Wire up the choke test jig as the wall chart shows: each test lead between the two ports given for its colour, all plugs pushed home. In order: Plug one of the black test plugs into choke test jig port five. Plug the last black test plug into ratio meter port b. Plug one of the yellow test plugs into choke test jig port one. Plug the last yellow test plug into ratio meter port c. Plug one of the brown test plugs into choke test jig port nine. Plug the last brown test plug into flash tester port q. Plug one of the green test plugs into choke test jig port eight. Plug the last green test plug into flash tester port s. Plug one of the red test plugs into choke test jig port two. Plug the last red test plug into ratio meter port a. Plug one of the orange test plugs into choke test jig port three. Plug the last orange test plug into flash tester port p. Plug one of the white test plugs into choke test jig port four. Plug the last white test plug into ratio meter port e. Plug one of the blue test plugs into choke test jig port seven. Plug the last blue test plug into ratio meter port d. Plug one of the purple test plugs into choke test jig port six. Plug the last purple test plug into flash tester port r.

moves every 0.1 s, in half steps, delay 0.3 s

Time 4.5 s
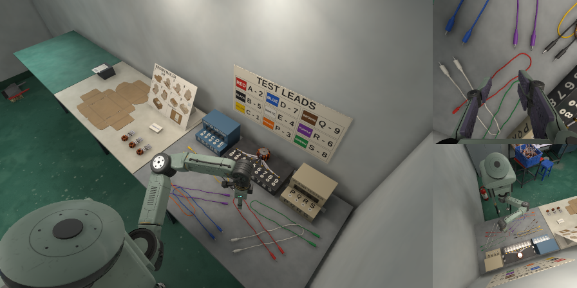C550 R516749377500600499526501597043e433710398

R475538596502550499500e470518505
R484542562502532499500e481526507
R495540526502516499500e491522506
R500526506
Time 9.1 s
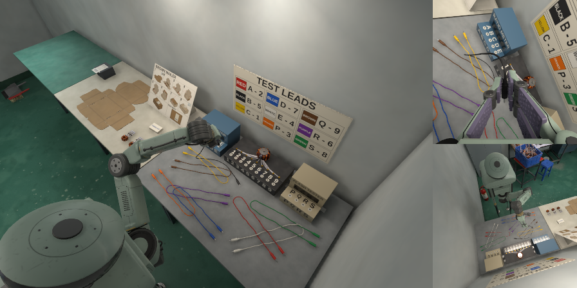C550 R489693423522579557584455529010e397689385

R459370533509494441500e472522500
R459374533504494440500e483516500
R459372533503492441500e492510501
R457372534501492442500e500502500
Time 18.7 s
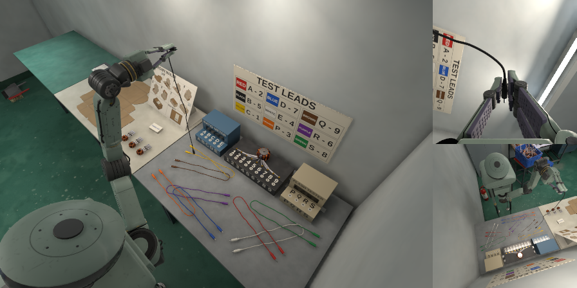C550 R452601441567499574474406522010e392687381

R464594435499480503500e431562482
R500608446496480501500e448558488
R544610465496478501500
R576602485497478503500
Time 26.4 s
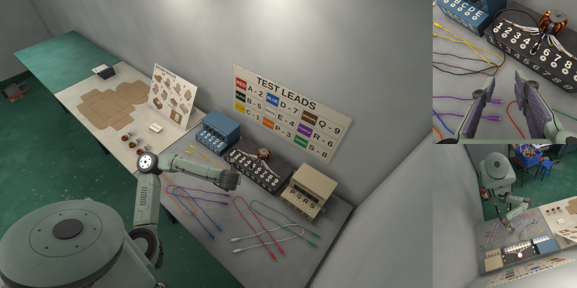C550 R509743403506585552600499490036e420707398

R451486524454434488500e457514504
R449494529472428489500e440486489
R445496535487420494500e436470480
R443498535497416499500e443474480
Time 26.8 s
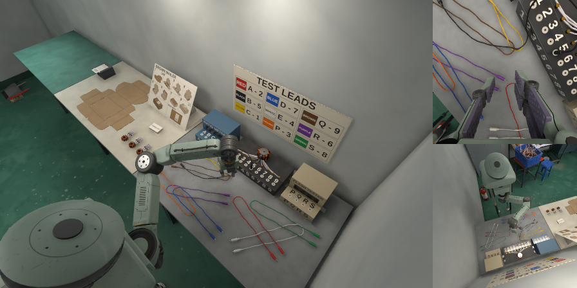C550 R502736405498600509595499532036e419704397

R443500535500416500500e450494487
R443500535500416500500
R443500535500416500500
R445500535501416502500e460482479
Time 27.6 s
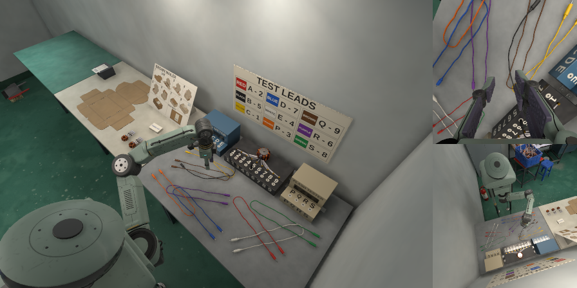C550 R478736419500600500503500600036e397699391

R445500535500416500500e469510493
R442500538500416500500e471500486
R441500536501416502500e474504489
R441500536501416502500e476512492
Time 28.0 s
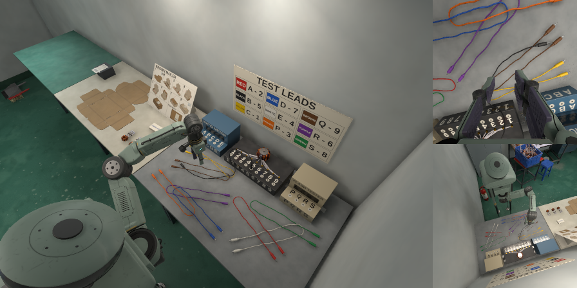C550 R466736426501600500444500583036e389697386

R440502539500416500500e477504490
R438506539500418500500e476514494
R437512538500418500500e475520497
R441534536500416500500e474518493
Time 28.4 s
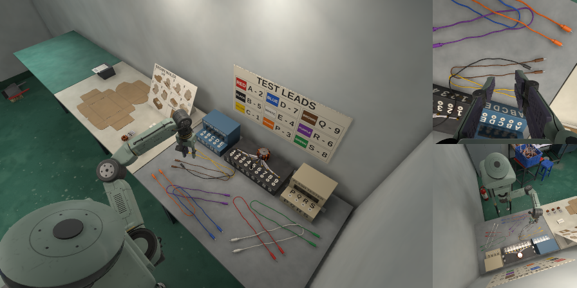C550 R454736435500600500406500533036e383698384

R450558532501416502500e475514491
R468578521501420502500e476518492
R485592510500426500500e477524496
R494582502500444500500e485520500
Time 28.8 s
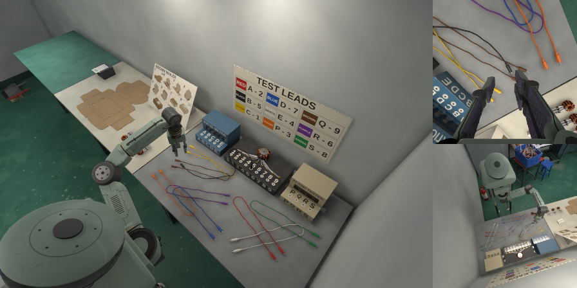C550 R441741442500600500404500473036e378701383

R499560498500468500500
R499534498502484499500
R500512500
hold
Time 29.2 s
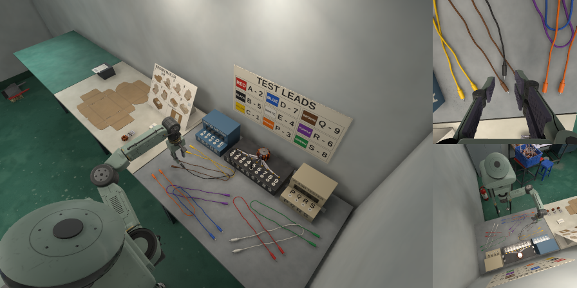C550 R437758445500600499427499431036e373706382

hold
R512524491500508500481
R519548484500512500500
R516550485500510500500
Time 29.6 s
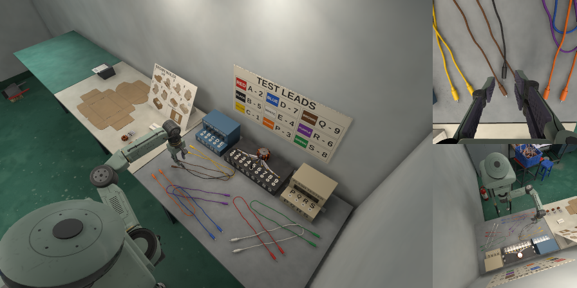C550 R437761444500600500430500429036e372707382

R508536493
R503528497
R502522499
R500518500e500500500
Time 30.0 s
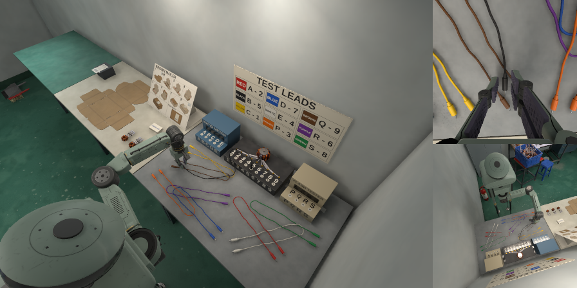C550 R440770442500600500426500433018e372711383

R500512500e503498501
hold
R498506501498500501483
hold
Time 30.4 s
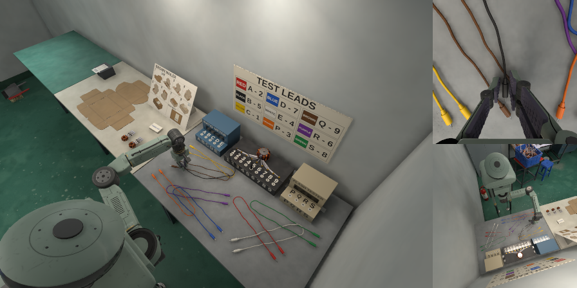C550 R441774442500600500426500433017e371713383

R500506500500500500500
hold
R501504502
hold
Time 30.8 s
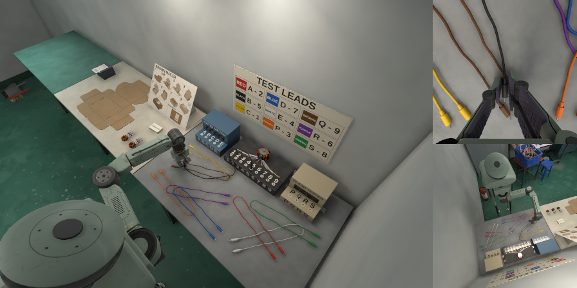C550 R440774441499600499426499433012e372713384

hold
hold
hold
hold
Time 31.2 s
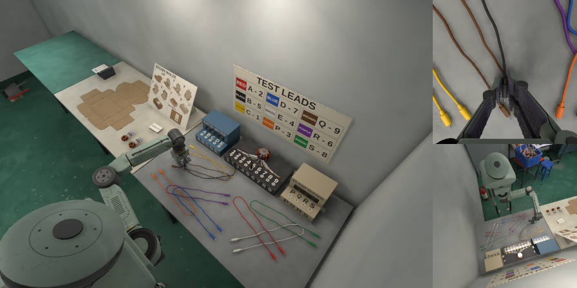C550 R440774442499600500426499433011e372713384

hold
R501482502505508496500
R501458502512520493500
R501432502529542491500
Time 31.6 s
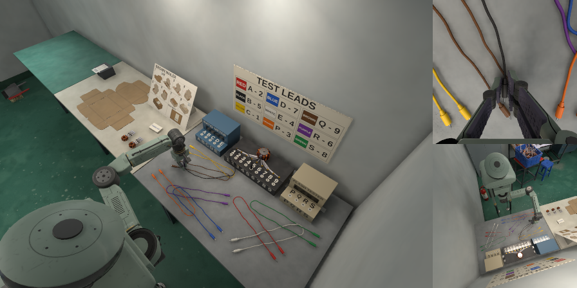C550 R440774442499600500426499433011e372713384

R501418504542560492500e448484450
R501416504551568497500e448482443
R501418504553568505500e450488444
R502420506555566515500e459490452
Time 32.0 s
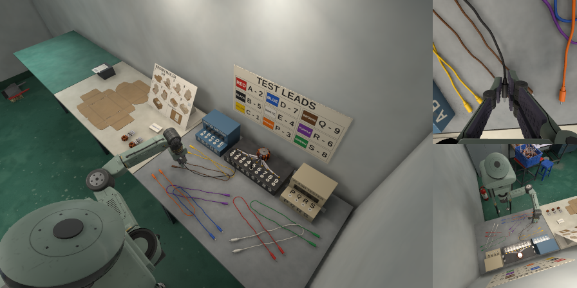C550 R441764442506599514413512453011e367711380

R504424511556562523500e469490459
R512430519557558531500e481486469
R520436529558556537500e495484481
R529446540555554547500e506502509
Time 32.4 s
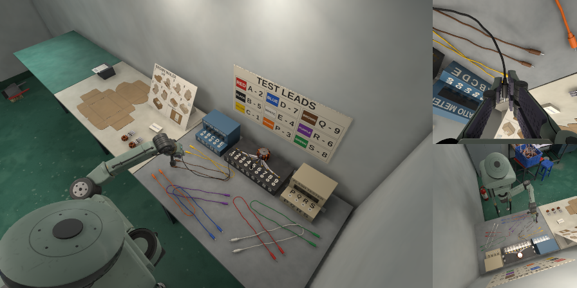C550 R441746443515587547401514507011e357708368

R532460548551550553500e514510525
R536476553548544556500e523506532
R536484554546542562500e527508535
R538490552545540566500e528508534
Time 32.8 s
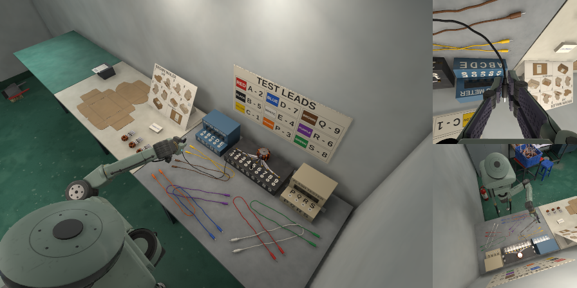C550 R445734449517569570411479542011e355706365

R535492551544538569500e526512533
R532494548542534569500e524510529
R534494547543532571500e524510529
R534494547543530571500e525494520
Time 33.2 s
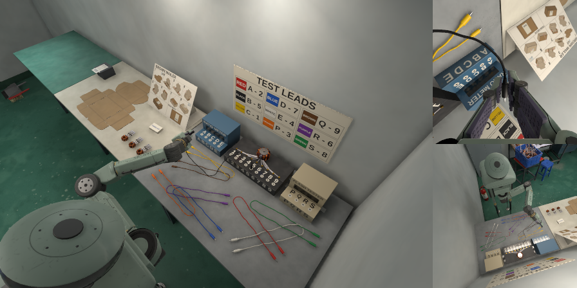C550 R454730462515547587455425548011e361707372

R531496546541530572500e521506520
R529498542541528572500e518510519
R529504542542526574500e514518520
R528512538540526574500e515510516
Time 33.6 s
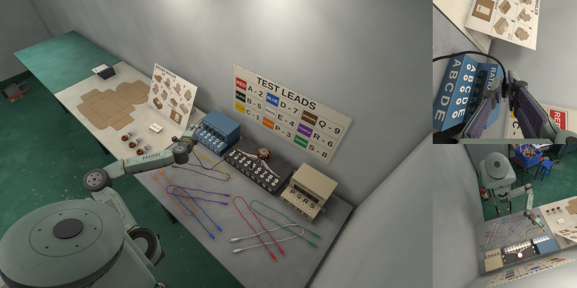C550 R461728472517526595511404525011e367708378

R525522537540526574500e516492509
R519530531540526574500e509498505
R515540522538526575500e500514504
R510546513538524575500e496510501
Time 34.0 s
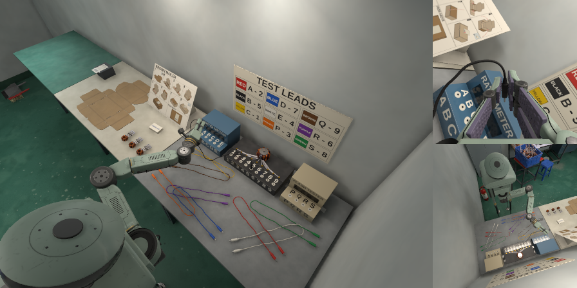C550 R467728479525511596558419494011e370710382

R506550509537524571500
R501562504528520554500
R498572501516512535500
R497568499507506519500
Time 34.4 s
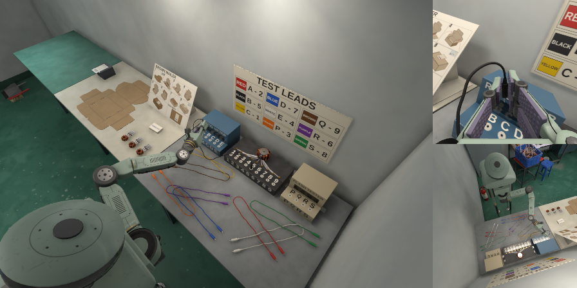C550 R471736484540501592587468462011e372711383

R499550498
R499526498
R500508500
hold
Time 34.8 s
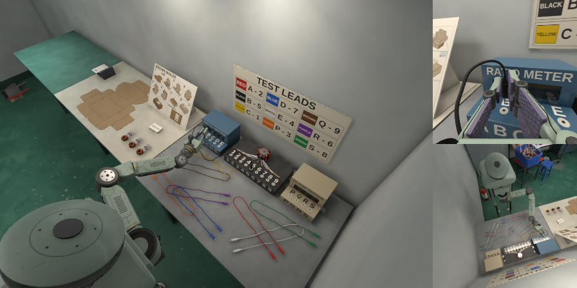C550 R471751484549501587587500451011e371716384

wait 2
R498500501
R498502501
R496506501
R498510501
R498512501
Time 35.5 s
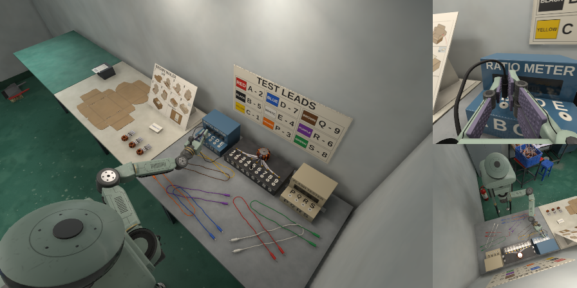C550 R471753484549502587587500451011e370719384

R500512500
R500512500
R500514500
R500516500
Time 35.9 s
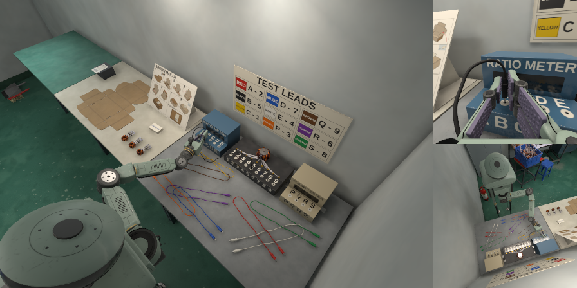C550 R470755485549502587587500451011e370720385

R501518502
R499518503
R499520503
R499522503
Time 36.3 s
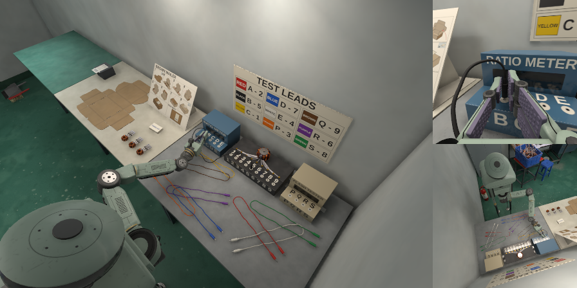C550 R470756484549501587587500451011e370723385

R501524502
R501526502
hold
hold
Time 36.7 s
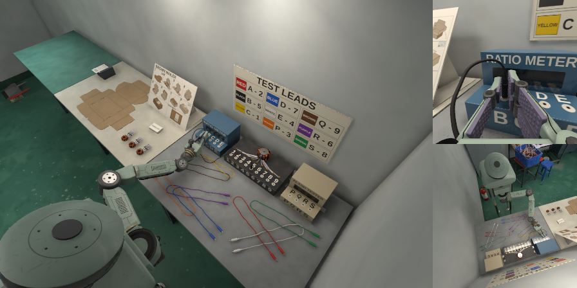C550 R470757484549500587587500451011e370724385

R501508502496500501510
R501500502496500501511
R501492502
hold
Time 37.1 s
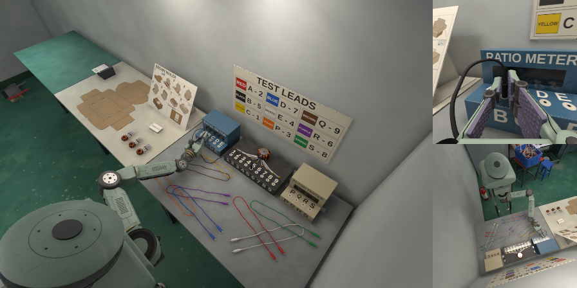C550 R470758484549500587587500451011e370725385

hold
R497500497
R487494477
R474488456500498500500
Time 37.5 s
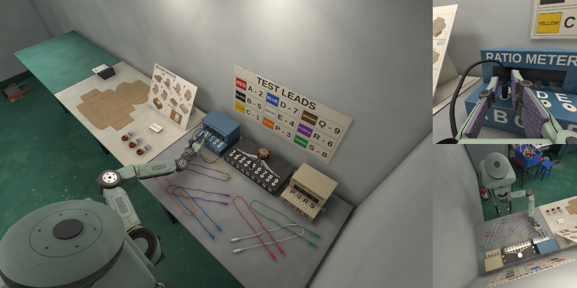C550 R470758485549501587587500451022e370724385

R467482442493486503500
R463478439483472507500e504406473
R472484455474460510500e530406488
R481492473466452511500e549436509
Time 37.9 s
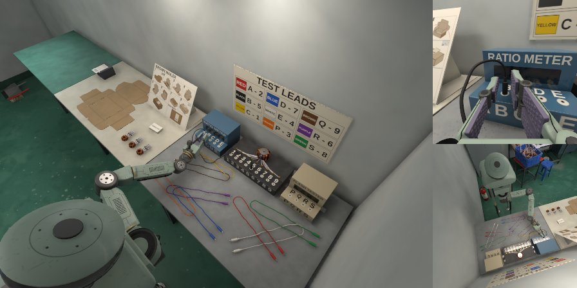C550 R469757481549501587587500451022e367721382

R486496482459444510500e550476528
R486498482453440506500e550520545
R487500479448438499514e562532553
R487500479447436495500e577514549
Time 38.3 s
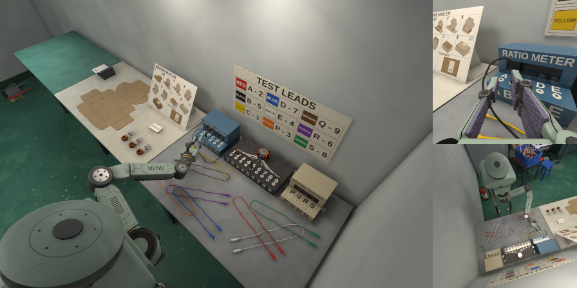C550 R461753470524519595597499476022e371704379

R489496478449436490500e583502542
R491492478452436482500e579500536
R494492479454434477500e570508530
R495492481459434473500e564512526
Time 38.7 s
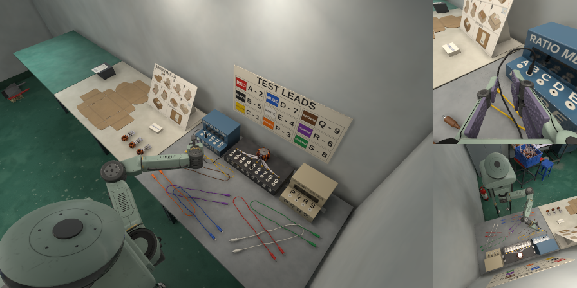C550 R458753466482553583598499521028e383708389

R495494481464434469500e552506518
R493492483469432465500e537492507
R494488485475432463500e523494504
R496486484481432462500e507496502
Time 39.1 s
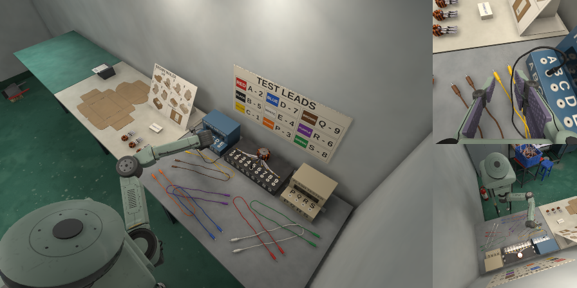C550 R456751462462580547577499564036e397709395

R497488486485430463500e491492495
R496486489492430464500e478496494
R496484491498428467500e464504491
R496482491501426470500e457506489
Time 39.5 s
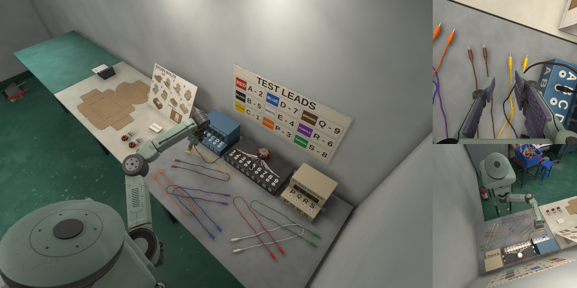C550 R455749458472595512536499593036e402708396

R496482491504424477500e461500488
R495480493504422488500e476490488
R496478495500420496500e494482491
R499478496500418500500e501480491
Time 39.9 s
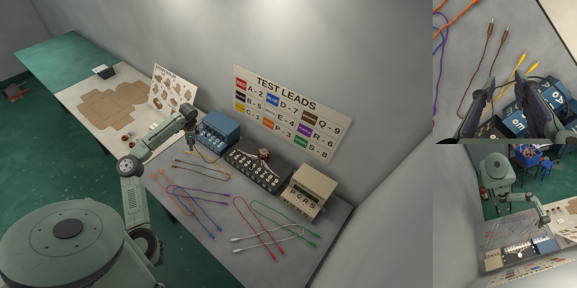C550 R454745456495600500482499598036e396708394

R497478497500418500500e503478492
R497476497500420500500e503480492
R497474499500420500500e507486495
R496474501500420500500
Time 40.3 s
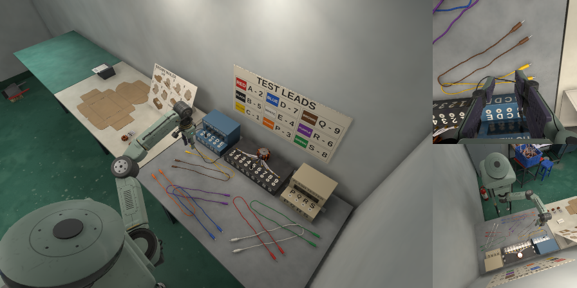C550 R453741455500600501430500571036e393705392

R495472504499420498500
R493472505499420498500
R491474510498420501500e515476494
R488476520498418501500e522476496
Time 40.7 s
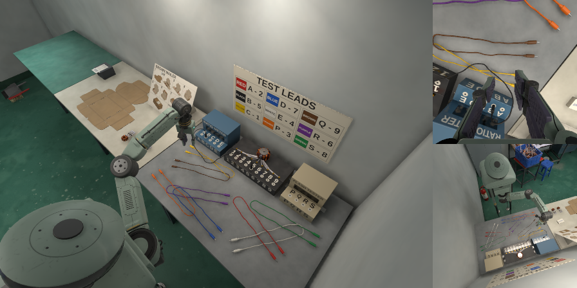C550 R453736454500600501404500526036e394701391

R487482527500420500500e523482499
R483490533500420500500
R480502538503418501500
R480518542501420502500
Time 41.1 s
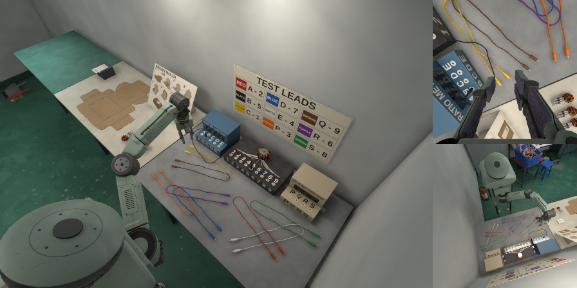C550 R451730456500600500406500467036e397697390

R483550539500438500500e507520512
R486590531502466499500e481534512
R490614519502488499500e463544510
R495616509e462548508
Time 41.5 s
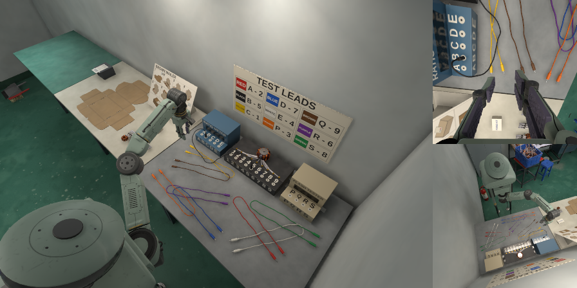C550 R447730465500600500447500415036e402697391

R499596503e471540507
R499568498e481526505
R501540497e488516503
hold
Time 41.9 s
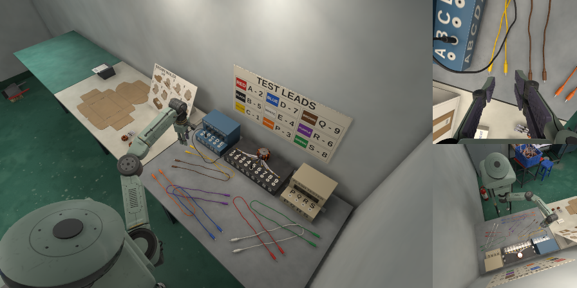C550 R445751469500600500461500408036e397706394

hold
hold
R500500500
R502504499500500500486
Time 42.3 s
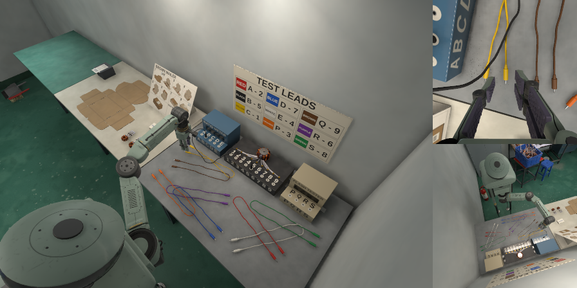C550 R445762469500600500461500408036e394710394

R509526494
R517546489
R516552492
R507546495
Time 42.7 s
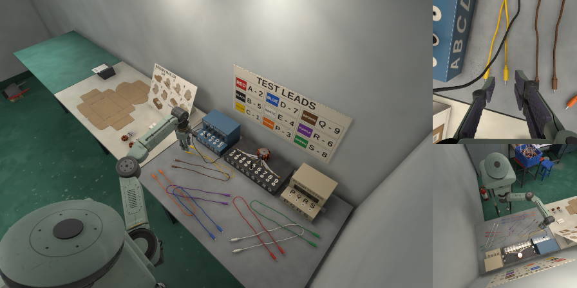C550 R445762469500600500461500408035e394710394

R502534499
R500522500500500500495
hold
R500502500
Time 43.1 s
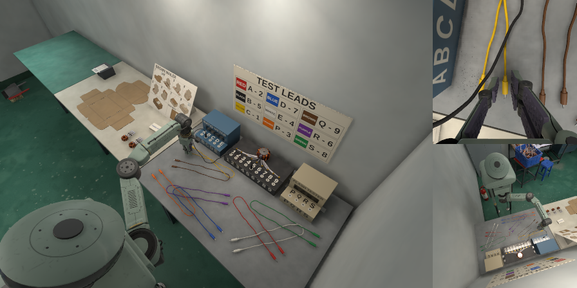C550 R447773467500600500461500408022e393715395

hold
R500500500500500500483
hold
hold
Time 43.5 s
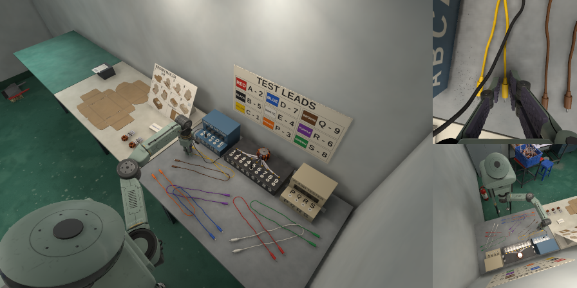C550 R448775467500600500461500408017e392716396

hold
hold
hold
hold
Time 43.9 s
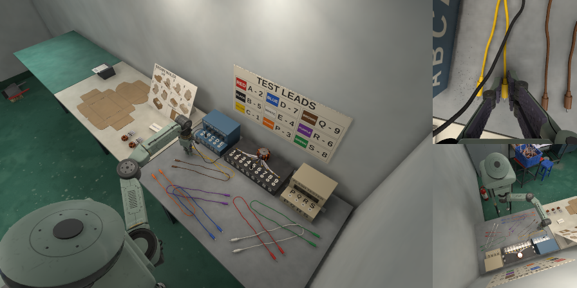C550 R448775467500600500461500408011e392716396

hold
R500472500503506501500e500480494
R502440499510516503500e497460488
R503404497521532505500e484444476
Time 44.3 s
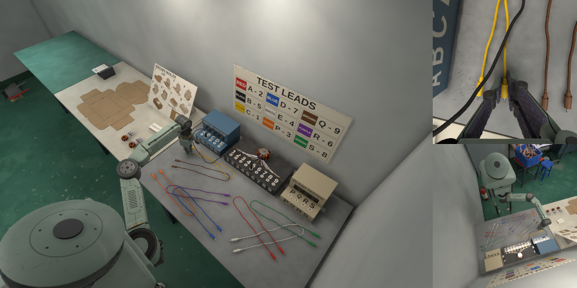C550 R448775467500600500461500408010e392716396

R506382493528546506500e474450472
R512370487531556507500e468468474
R518372480532560509500e470480478
R525376475532560511500e474480478
